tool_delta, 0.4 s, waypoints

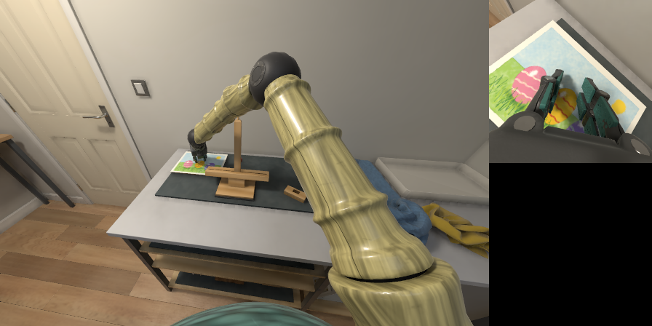R -264 551 792, -20 84 51, 94 1 35, 37. Base. Camera 1409, 0 60 80, 100 0 0

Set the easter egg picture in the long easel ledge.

R511467514499499499501 B500500500
